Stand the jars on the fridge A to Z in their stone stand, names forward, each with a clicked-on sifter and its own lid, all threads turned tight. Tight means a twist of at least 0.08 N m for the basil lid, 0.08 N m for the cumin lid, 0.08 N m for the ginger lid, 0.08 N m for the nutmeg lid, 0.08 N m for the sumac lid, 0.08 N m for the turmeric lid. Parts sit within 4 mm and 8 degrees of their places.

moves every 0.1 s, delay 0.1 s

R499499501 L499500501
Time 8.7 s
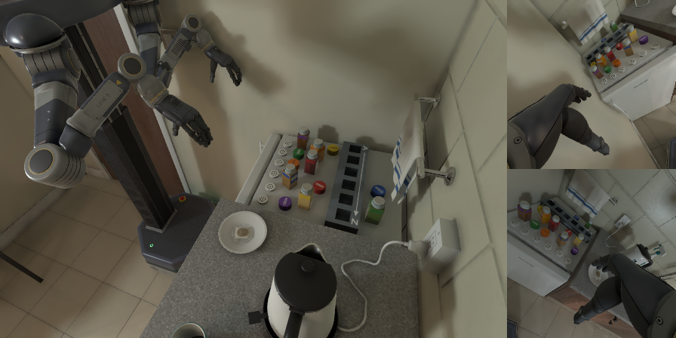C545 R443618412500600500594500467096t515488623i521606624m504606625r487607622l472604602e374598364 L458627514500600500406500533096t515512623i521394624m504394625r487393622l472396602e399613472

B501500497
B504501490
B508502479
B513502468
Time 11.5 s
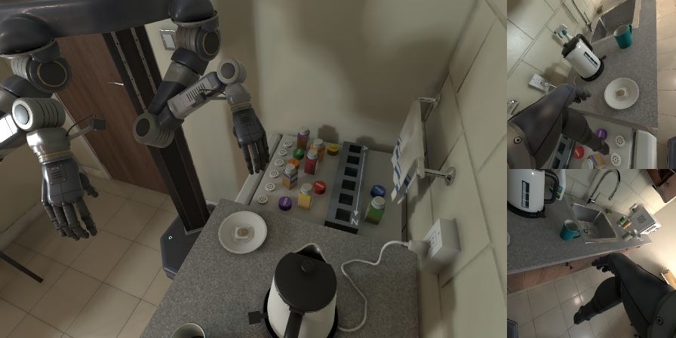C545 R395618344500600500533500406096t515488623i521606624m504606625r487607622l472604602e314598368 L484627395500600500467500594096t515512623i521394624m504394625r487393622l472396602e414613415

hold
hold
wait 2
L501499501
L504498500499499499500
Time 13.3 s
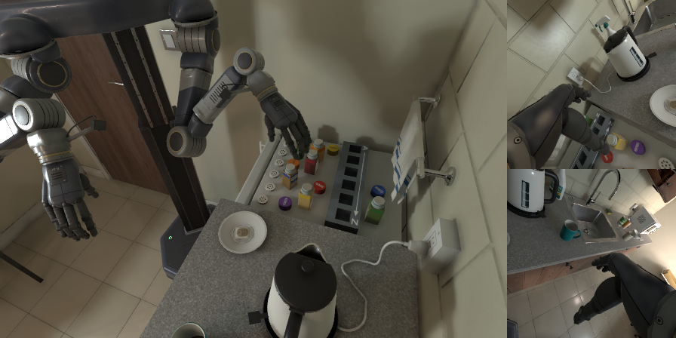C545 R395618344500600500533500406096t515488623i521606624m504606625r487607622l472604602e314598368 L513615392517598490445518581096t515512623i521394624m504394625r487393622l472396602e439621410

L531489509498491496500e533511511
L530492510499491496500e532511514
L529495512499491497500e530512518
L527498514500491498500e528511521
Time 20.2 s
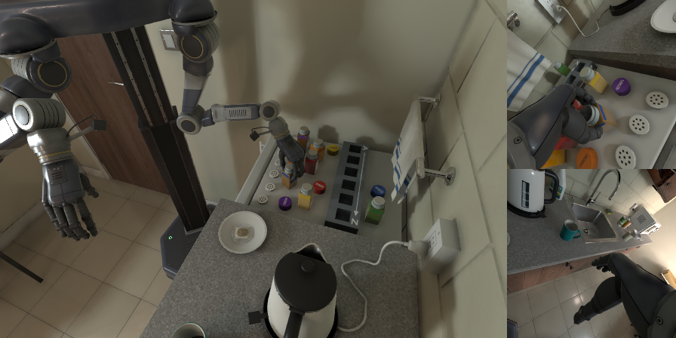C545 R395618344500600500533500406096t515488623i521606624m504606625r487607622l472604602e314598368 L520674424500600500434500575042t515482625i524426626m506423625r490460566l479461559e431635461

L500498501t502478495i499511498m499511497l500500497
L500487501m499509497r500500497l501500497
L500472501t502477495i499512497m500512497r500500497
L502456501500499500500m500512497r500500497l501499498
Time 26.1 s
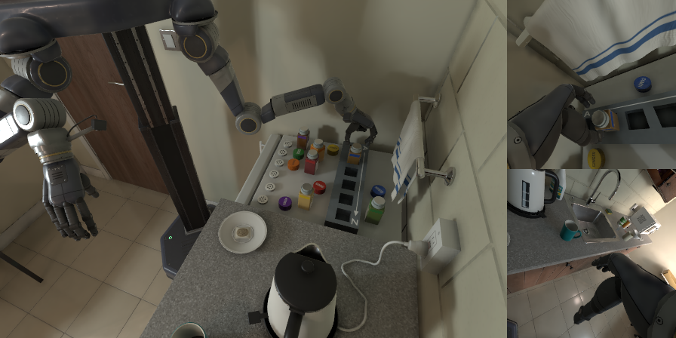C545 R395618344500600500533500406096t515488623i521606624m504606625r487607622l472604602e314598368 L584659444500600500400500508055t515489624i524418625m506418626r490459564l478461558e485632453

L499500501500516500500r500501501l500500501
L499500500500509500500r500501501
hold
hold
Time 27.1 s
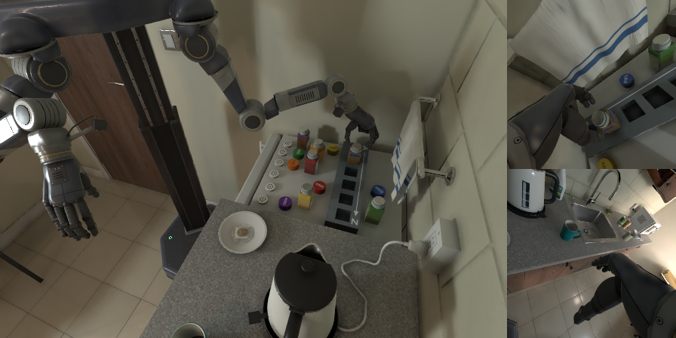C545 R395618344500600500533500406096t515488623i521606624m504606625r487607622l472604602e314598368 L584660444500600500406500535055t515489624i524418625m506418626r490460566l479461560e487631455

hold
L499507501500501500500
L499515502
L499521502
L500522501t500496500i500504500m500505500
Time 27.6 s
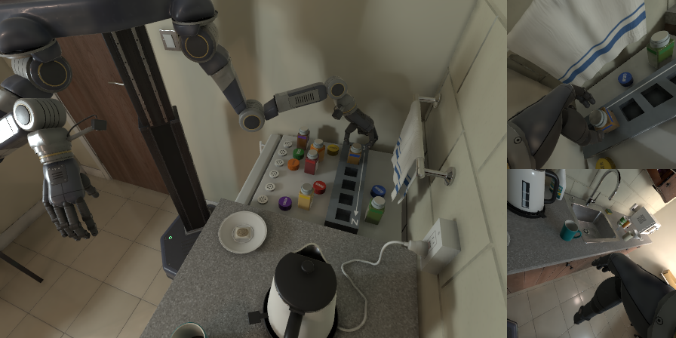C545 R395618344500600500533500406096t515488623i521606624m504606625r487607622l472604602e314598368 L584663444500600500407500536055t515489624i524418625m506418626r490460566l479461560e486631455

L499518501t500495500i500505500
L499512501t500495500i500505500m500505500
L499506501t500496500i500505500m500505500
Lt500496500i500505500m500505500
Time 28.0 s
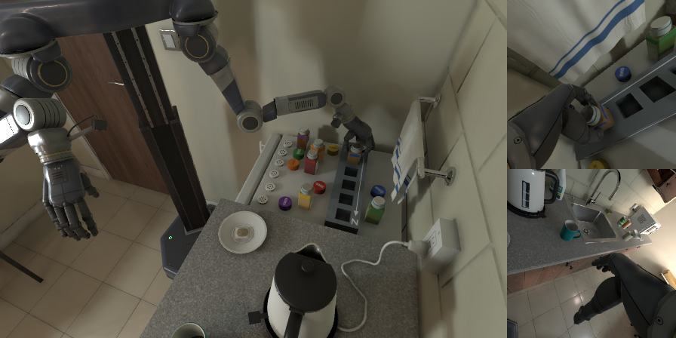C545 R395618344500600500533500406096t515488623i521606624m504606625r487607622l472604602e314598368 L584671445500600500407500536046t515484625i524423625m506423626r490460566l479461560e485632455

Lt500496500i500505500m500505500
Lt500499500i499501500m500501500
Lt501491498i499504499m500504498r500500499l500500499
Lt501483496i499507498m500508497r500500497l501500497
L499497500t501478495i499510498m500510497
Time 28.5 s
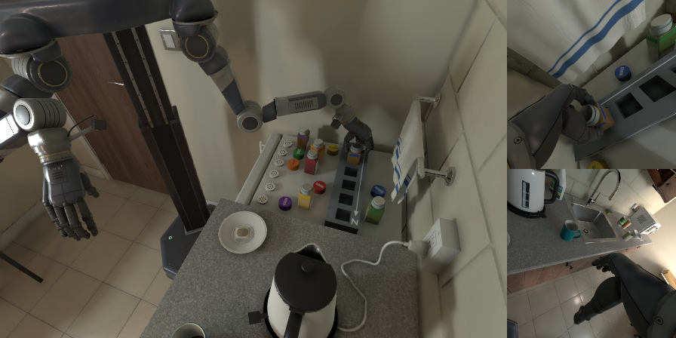C545 R395618344500600500533500406096t515488623i521606624m504606625r487607622l472604602e314598368 L584671445500600500407500536041t515482625i524426625m506426626r490460566l479461560e485632455

L499486500i499510498r500500497l501499497
L499475501499498499500i499512498m499512497r500500497l501500497
L499473501499487499500r500500497l500500498
L499477501500475500500t502479495i499511498r500500497l500500498
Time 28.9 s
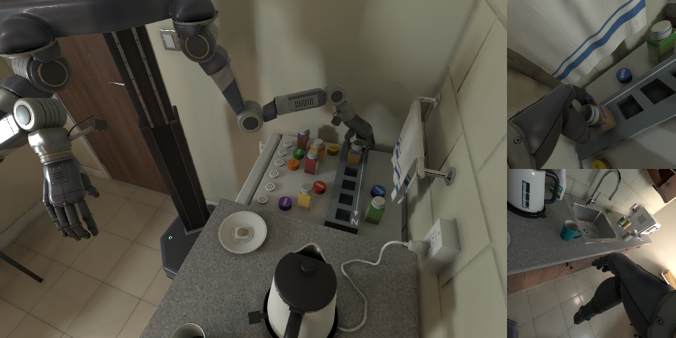C545 R395618344500600500533500406096t515488623i521606624m504606625r487607622l472604602e314598368 L584667444500600500406500535039t515481624i524427625m506427625r490460562l479461556e485632455

L499485500500465501500e498501492
L500492501500459500500m500511497r500499497l500499498
L500496501500457500500
L500497501500457500500
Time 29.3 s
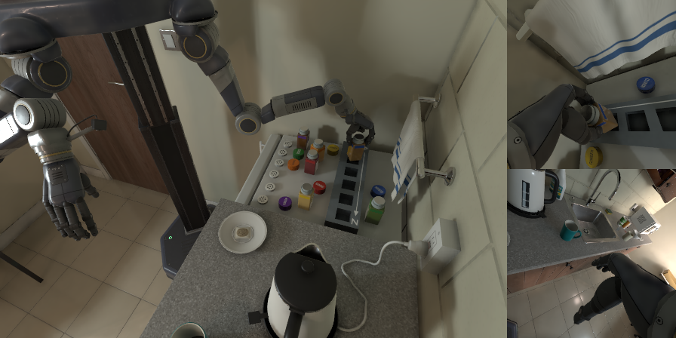C545 R395618344500600500533500406096t515488623i521606624m504606625r487607622l472604602e314598368 L584660445500600500401500487038t515481624i524427625m506427625r491460558l479460553e484632451

L499497501500457500500r499499499l500499499
L499497501500457500500
L499497501500460500500
L499497501500465500500r500499499l500499499
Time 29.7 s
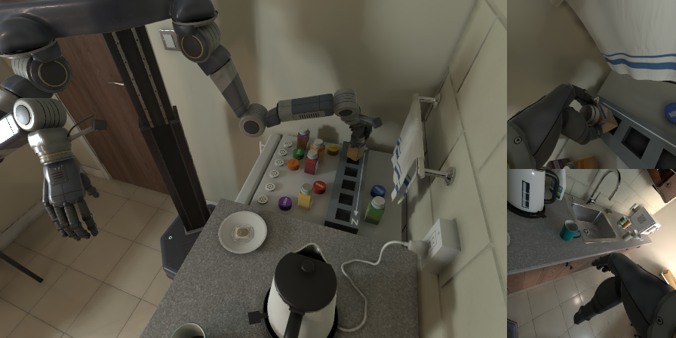C545 R395618344500600500533500406096t515488623i521606624m504606625r487607622l472604602e314598368 L584660445500600500428500430038t515481624i524427625m506427625r490459557l478459552e490628444

L499498501500474500500
L499499501500483500500
L499501501500492500500
L499501501
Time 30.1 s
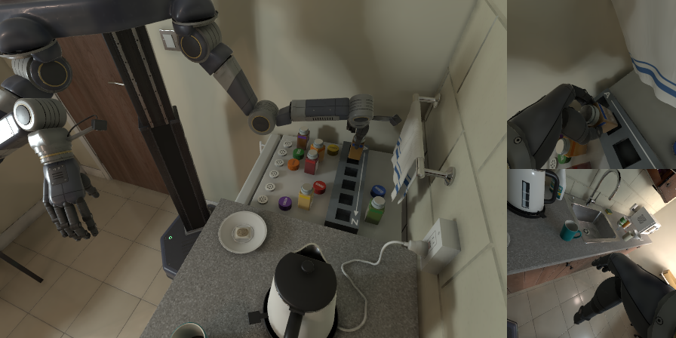C545 R395618344500600500533500406096t515488623i521606624m504606625r487607622l472604602e314598368 L584660445500600500462500408038t515481624i524427625m506427626r490458556l478458551e498622438

L499501501
hold
hold
hold
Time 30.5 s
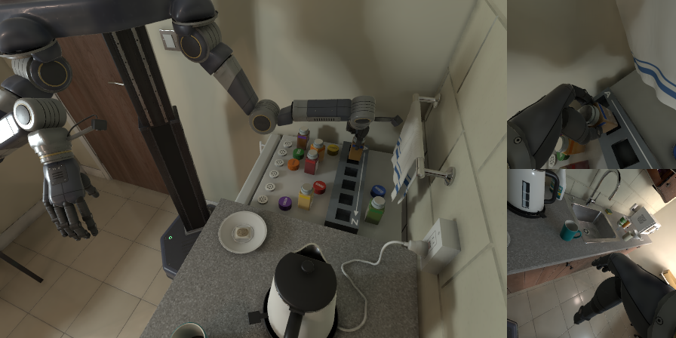C545 R395618344500600500533500406096t515488623i521606624m504606625r487607622l472604602e314598368 L585660445500600500464500407038t515481624i524427625m506427626r490458556l478458551e498622438

L498502500500499500500
L497505500
L497507501
L498507501
L499509501
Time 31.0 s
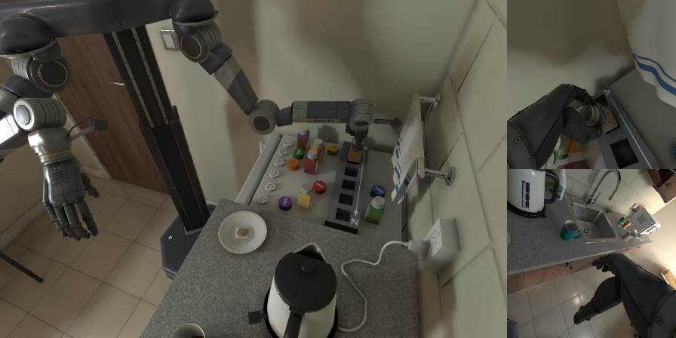C545 R395618344500600500533500406096t515488623i521606624m504606625r487607622l472604602e314598368 L584663445500600500464500407038t515481624i524427625m506427626r490458556l478458551e498622438

L499511501
L499512501
L499512500
L499510500
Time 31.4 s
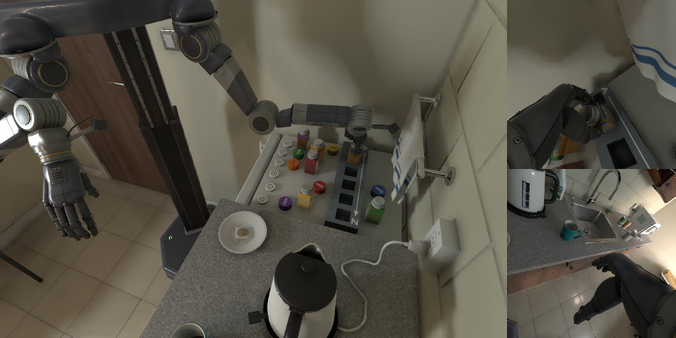C545 R395618344500600500533500406096t515488623i521606624m504606625r487607622l472604602e314598368 L584668445500600500464500407038t515481624i524427625m506427626r490458556l478458551e498622438

L499507501
hold
hold
hold
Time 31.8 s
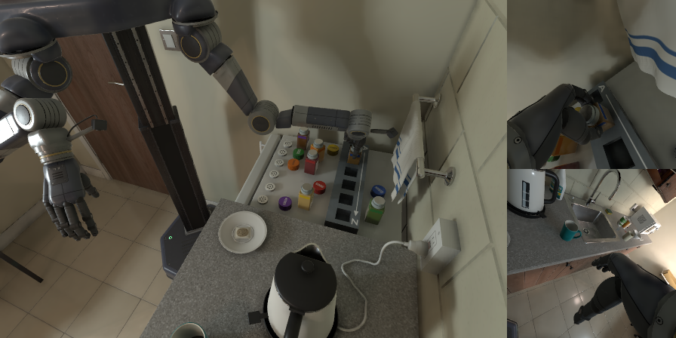C545 R395618344500600500533500406096t515488623i521606624m504606625r487607622l472604602e314598368 L584672445500600500464500407038t515481624i524427625m506427625r490458556l478458551e497623439

Lt500489498i500505499m500506498
Lt499500500i500501500m500501500
L499498500t500501500i500498500m500498500
L498496500t500502500i500497500m500497500
L498486501t500503500i500496500m500496500
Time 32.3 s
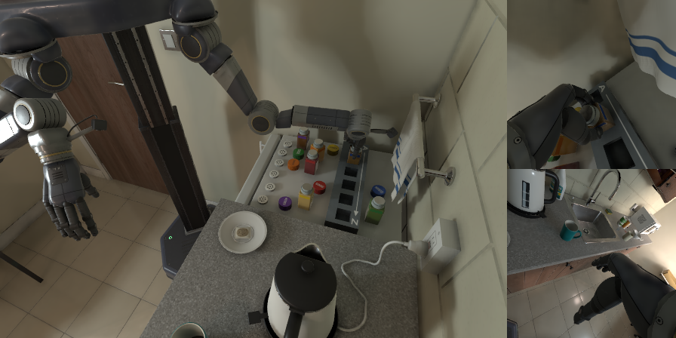C545 R395618344500600500533500406096t515488623i521606624m504606625r487607622l472604602e314598368 L584671445500600500465500406042t515483624i524426625m506426626r490458556l478458551e497623439

L495476504t501500500i499500500m499500500
L480474516t500505500i500494500m500494500r500501502l500501502
L462480530t500504500i500495500r500501504l501502503
L452488538l501502506
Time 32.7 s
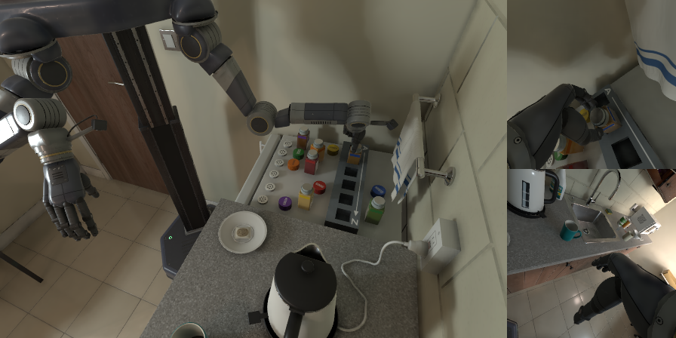C545 R395618344500600500533500406096t515488623i521606624m504606625r487607622l472604602e314598368 L581663447500600500464500407047t515485624i524423625m506423626r490458556l478458551e495625439

L448494541t500501500r500501506l500500504
L448499541l500500503
L449501541r500501504l500500502
L453502538r500500502
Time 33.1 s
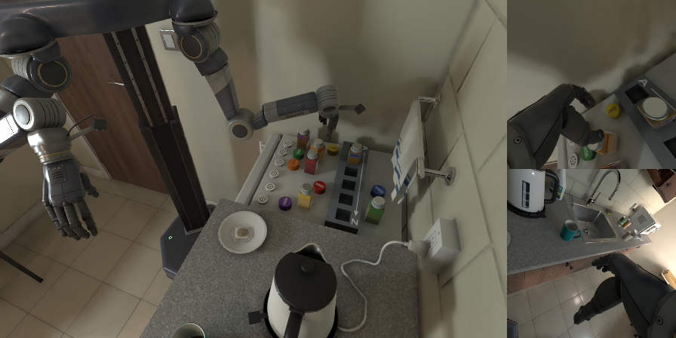C545 R395618344500600500533500406096t515488623i521606624m504606625r487607622l472604602e314598368 L560660464501600500464500407055t515488624i524419625m506418626r490460563l478460557e476635447

L457503534r500500502l500500501
L468505525500501500500
L480506516l501500501
L491505508
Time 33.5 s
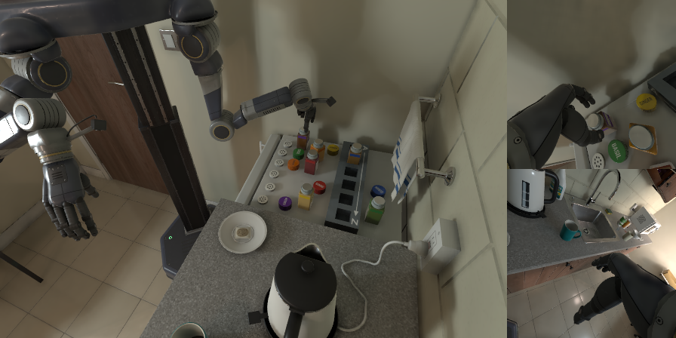C545 R395618344500600500533500406096t515488623i521606624m504606625r487607622l472604602e314598368 L542662479501600500464500407055t515488624i524419625m506418626r490460566l478460558e458639453

L497503504
L499502502l500501501
hold
hold
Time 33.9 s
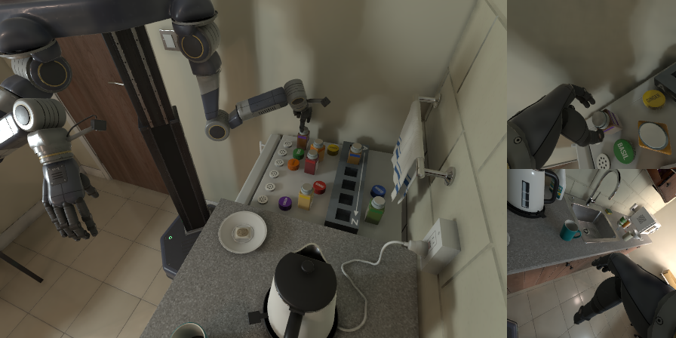C545 R395618344500600500533500406096t515488623i521606624m504606625r487607622l472604602e314598368 L540663481501600500463500407055t515488624i524419625m506418626r490460566l479460559e455639454

hold
L500507500
L500515500
L499521500
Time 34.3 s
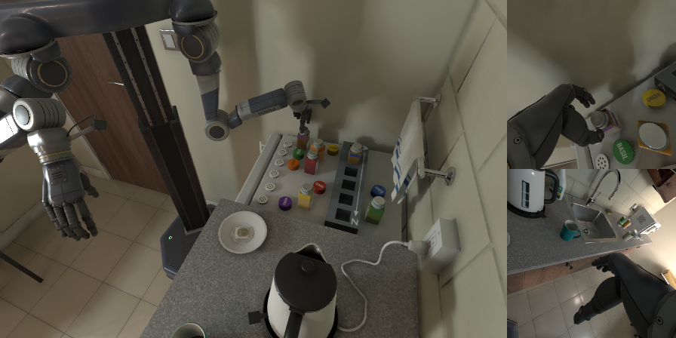C545 R395618344500600500533500406096t515488623i521606624m504606625r487607622l472604602e314598368 L540665480500600500464500407055t515488624i524419625m506418626r490460566l479461560e455639454

L499523500t500495500i500504500m500505500
L499519501i500505500
L500512501t500495500i500505500m500506500
L500506501t500496500i500505500m500506500
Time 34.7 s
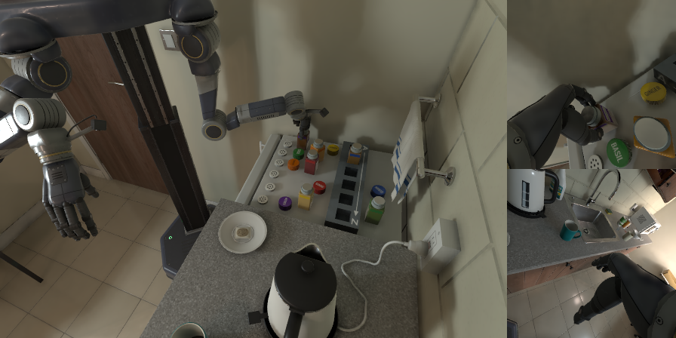C545 R395618344500600500533500406096t515488623i521606624m504606625r487607622l472604602e314598368 L539674480500600500464500407047t515484624i524423625m506422626r490460566l479461560e452639454

Lt500496500i500505500m500506500
Lt500501500i500505500m500506500
Lt500499500i500501500m500502499
Lt500491499i499503499m500504498r500500499l500500499
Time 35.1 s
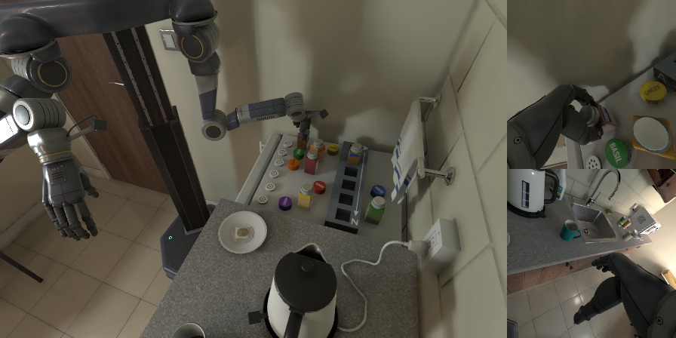C545 R395618344500600500533500406096t515488623i521606624m504606625r487607622l472604602e314598368 L539675480500600500464500407042t515484624i524428626m506428626r490460566l479461560e452639455

Lt501481497i499506499m500507498r500500497l501500497
L500498500t502477495i499509498m500510497
L500487501i499510498r500500497l501499497
L500472501500501500500t501478495i499512498m499513496r500500497l501500497
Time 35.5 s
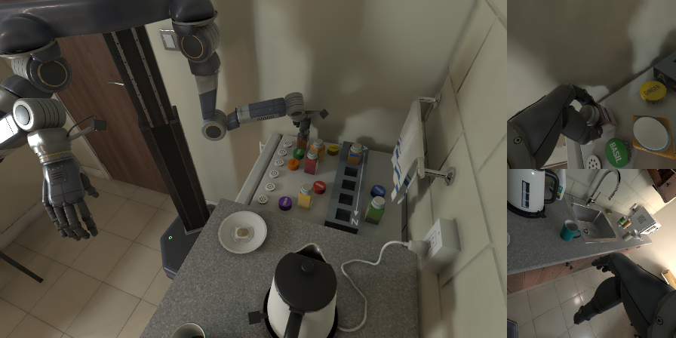C545 R395618344500600500533500406096t515488623i521606624m504606625r487607622l472604602e314598368 L539674480500600500464500407039t515481624i523427625m507427626r490460563l479461557e452639455

L500456500500502500500r500500497l500500498
L501444496500506500500r500500497l500500498
L505442488500517500500
L510449479500528501500m500512496r500499497l500499498
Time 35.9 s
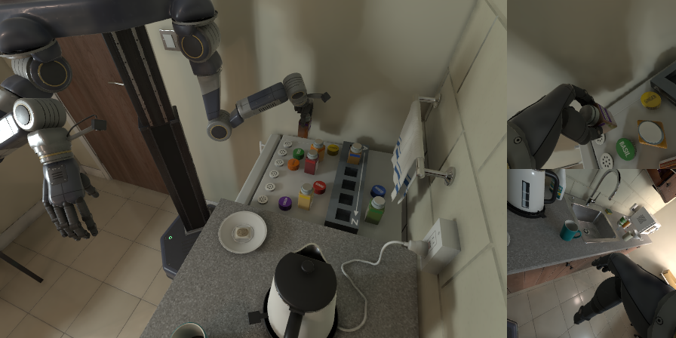C545 R395618344500600500533500406096t515488623i521606624m504606625r487607622l472604602e314598368 L540654479501600500457500410038t515481624i523428626m506428626r490460560l479461554e457639453

L513467473500537501500
L515484470500542500500e502500504
L515494469500544499500r499499499l500499498
L515498468500544500500
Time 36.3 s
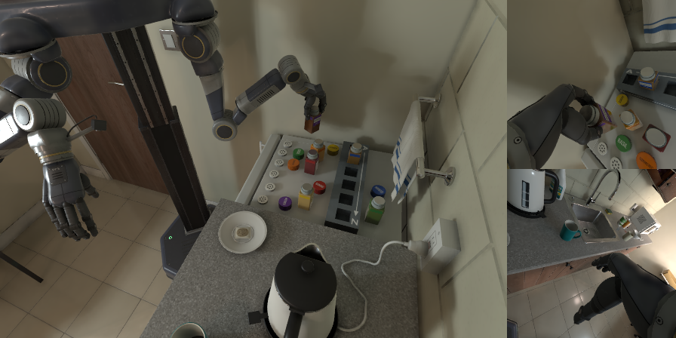C545 R395618344500600500533500406096t515488623i521606624m504606625r487607622l472604602e314598368 L546642466500600500415500447038t515481624i524428626m507428626r490459557l479460552e462638453

L516499468499544500500
L516499468499543499500r500498499l500499500
L516500468499543499500
L515500468500544500500
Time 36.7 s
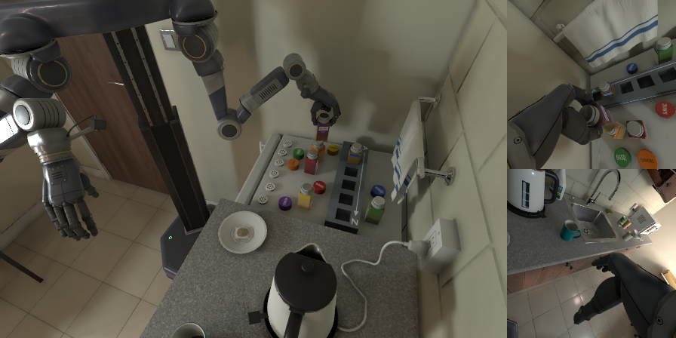C545 R395618344500600500533500406096t515488623i521606624m504606625r487607622l472604602e314598368 L553642452500600500401500510038t515481624i524428626m507428626r490458556l478458551e466638453

L515500468500544500500
L516499468499544500500
L516499468499544500500
L515499469500543499500
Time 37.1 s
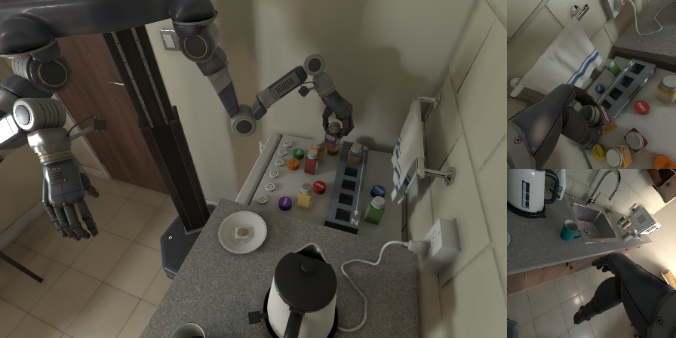C545 R395618344500600500533500406096t515488623i521606624m504606625r487607622l472604602e314598368 L560642437500600500428500569038t515481624i524428626m507428626r490457556l478458551e479634453

L515499468500543499500
L515499468499544500500
L514504468499544500500
L514512469500542499500
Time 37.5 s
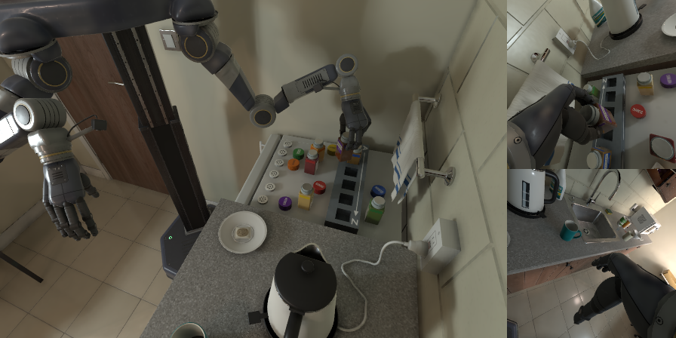C545 R395618344500600500533500406096t515488623i521606624m504606625r487607622l472604602e314598368 L567643423499600500486500599038t515481624i524428626m507428626r490457556l478458551e497625452

L512525474500535499500
L508536481500527500500
L503534490499516500500
L500524497
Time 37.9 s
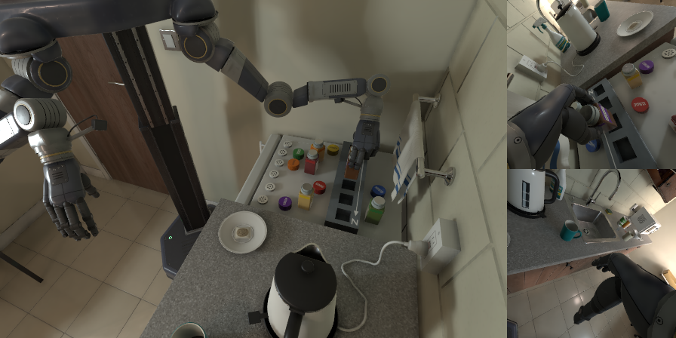C545 R395618344500600500533500406096t515488623i521606624m504606625r487607622l472604602e314598368 L572655412499600500534500594038t515481624i524428626m507428626r490457556l478458551e510613449

L499513501500501499500
L498505501
hold
hold
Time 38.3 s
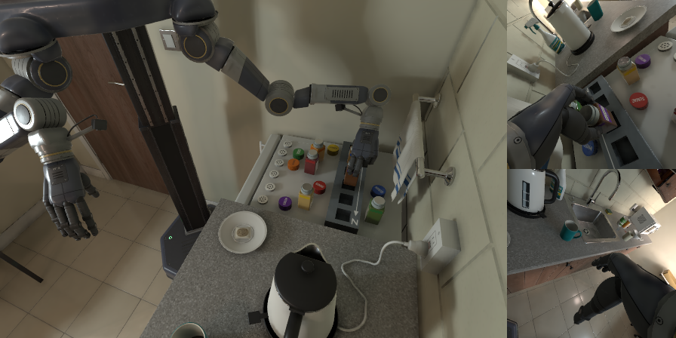C545 R395618344500600500533500406096t515488623i521606624m504606625r487607622l472604602e314598368 L572660412500600500536500593038t515481624i524428626m507428626r490457556l478458551e511612449

hold
L498503500500498500500
L497506500
L497507500
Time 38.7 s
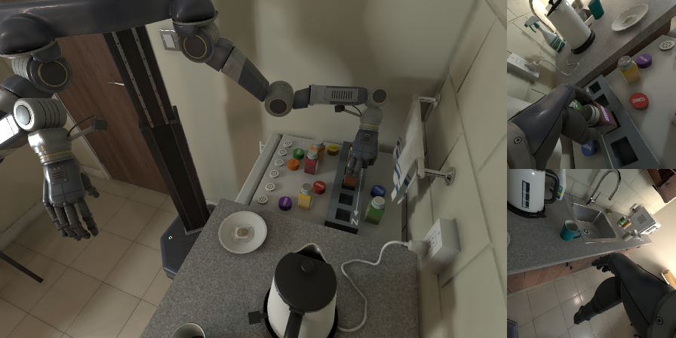C545 R395618344500600500533500406096t515488623i521606624m504606625r487607622l472604602e314598368 L572662412500600500534500594038t515481624i524428626m507428626r490457556l478458551e511612449

L498507500
L498509500
L498511501
L499512501
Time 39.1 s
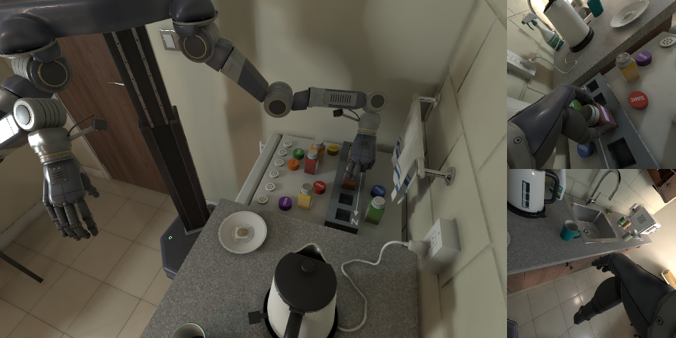C545 R395618344500600500533500406096t515488623i521606624m504606625r487607622l472604602e314598368 L572666412500600500534500594038t515481624i524428626m507428626r490457556l478458551e510613449

L499512501
L499509500
L499506500
hold
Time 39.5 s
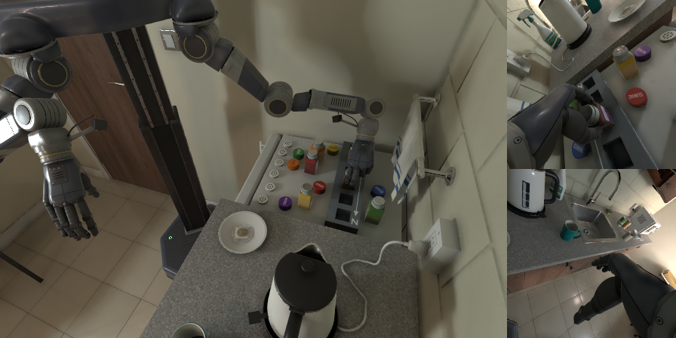C545 R395618344500600500533500406096t515488623i521606624m504606625r487607622l472604602e314598368 L572671412500600500534500594038t515481624i524428626m507428626r490457556l478458551e511612449

L498500501
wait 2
Lt501489498i500506499m499506499
L499499501t501500500i500501500m500501500
Lt500501500i500498500m500498500
L499496501t500502500i500497500m500497500
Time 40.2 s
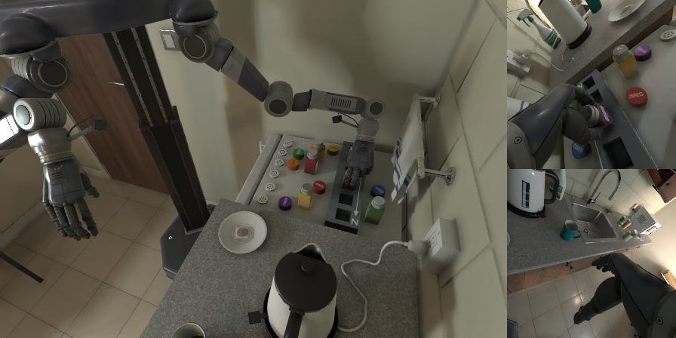C545 R395618344500600500533500406096t515488623i521606624m504606625r487607622l472604602e314598368 L572671412500600500534500594041t515483624i524428626m506427626r490457556l478458551e511612448

L498486501t500503500i500496500m500496500
L496476500500499500500t500500499i500499500m500499500
L482476495500497500500t500502500i500496500m500496500r500501502l500501502
L466480490500496500500t500501500r500503504
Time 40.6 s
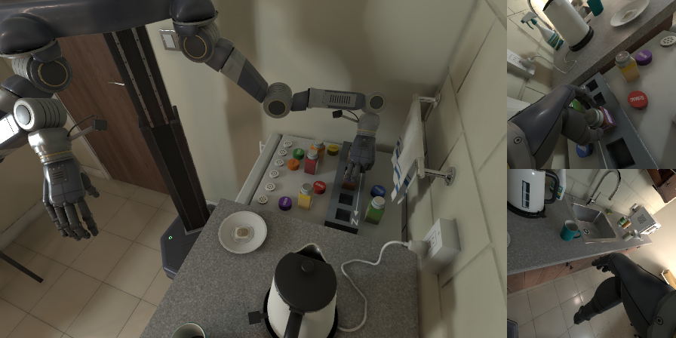C545 R395618344500600500533500406096t515488623i521606624m504606625r487607622l472604602e314598368 L571665411500600500533500594046t515485624i524424626m506424626r490457556l478458551e510613449

L454485486500494500500t500500501m500498500r500502506l501502505e460534502
L445491483499493500500t500499500r500501503l500501504
L441498483499492500500r500500502l500500503
L444502484500493501500r500500502l500500502
